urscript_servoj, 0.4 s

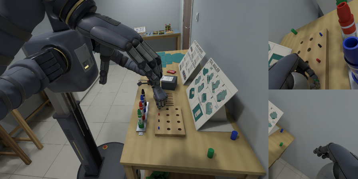R joints 102 84 -58 119 -89 98 -146, 410 -380 519, 0 0 -100, 100 0 0, 96, tips 15 -12 123, 21 106 124, 4 106 125, -13 107 122, -28 104 102. L joints 28 38 -53 98 57 -52 -21, 467 106 39, 0 0 -100, -47 88 0, 0, tips 15 -37 124, 17 -55 126, 6 -43 72, -10 -40 65, -21 -39 58. Torso joints 780. Base. Camera 475 -653 657, -17 84 -52, 98 12 -13
servoj([1.7824, 1.4654, -1.0131, 2.0743, -1.5489, 1.7024, -2.5439]) # right
rq_move(0) # right
set_thumb([0.015, -0.012, 0.123]) # right
set_index([0.021, 0.106, 0.124]) # right
set_middle([0.004, 0.106, 0.125]) # right
set_ring([-0.013, 0.107, 0.122]) # right
set_little([-0.028, 0.104, 0.102]) # right
servoj([0.4805, 0.6634, -0.9275, 1.7144, 0.9939, -0.8997, -0.3655]) # left
rq_move(255) # left
set_thumb([0.015, -0.037, 0.124]) # left
set_index([0.017, -0.055, 0.126]) # left
set_middle([0.006, -0.043, 0.072]) # left
set_ring([-0.010, -0.040, 0.065]) # left
set_little([-0.021, -0.039, 0.058]) # left
set_torso([0.780])
set_base([0.000, 0.000, 0.0000])

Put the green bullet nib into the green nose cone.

servoj([0.5216, 0.6939, -0.9016, 1.8329, 0.9946, -0.9963, -0.2762]) # left
rq_move(254) # left
set_thumb([0.016, -0.048, 0.121]) # left
set_index([0.018, -0.045, 0.122]) # left
set_middle([0.006, -0.043, 0.069]) # left
set_ring([-0.010, -0.040, 0.061]) # left
set_little([-0.020, -0.040, 0.054]) # left
set_base([0.000, 0.000, -0.0001])
